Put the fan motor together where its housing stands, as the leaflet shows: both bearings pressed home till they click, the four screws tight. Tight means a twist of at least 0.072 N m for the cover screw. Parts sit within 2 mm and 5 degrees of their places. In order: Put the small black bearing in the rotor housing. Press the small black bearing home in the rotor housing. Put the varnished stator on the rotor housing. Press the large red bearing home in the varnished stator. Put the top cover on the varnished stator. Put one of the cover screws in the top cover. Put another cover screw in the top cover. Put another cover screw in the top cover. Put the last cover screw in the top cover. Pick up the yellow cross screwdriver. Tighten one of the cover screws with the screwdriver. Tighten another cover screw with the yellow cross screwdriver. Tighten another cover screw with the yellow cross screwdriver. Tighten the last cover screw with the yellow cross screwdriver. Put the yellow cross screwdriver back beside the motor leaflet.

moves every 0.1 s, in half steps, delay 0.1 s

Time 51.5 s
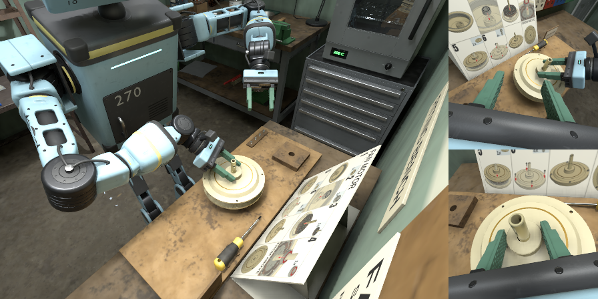C544 R507647374576559474468500405052e419599330 L529613411498550413400499503058e530577535

R500520500e526452508
R500518500e527454512
R502514499e523460511
Re515478508
hold
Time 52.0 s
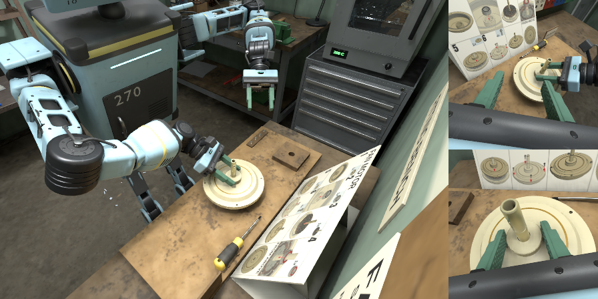C544 R507652374577558474467501406052e425587332 L529613411498550413400500503058e530577535

hold
hold
R500500500500500500500
hold
hold
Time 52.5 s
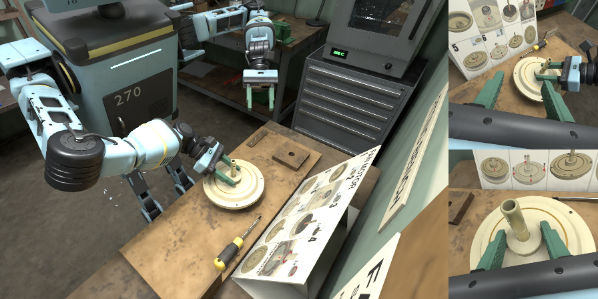C544 R507652374577558474467501406052e426586332 L529613411497550413400499503058e530577535

hold
R500498500
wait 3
R500498500500500500521 L500510504506500499460
R498500501 L500522509515498500500
R491498504 L498544514527496501500
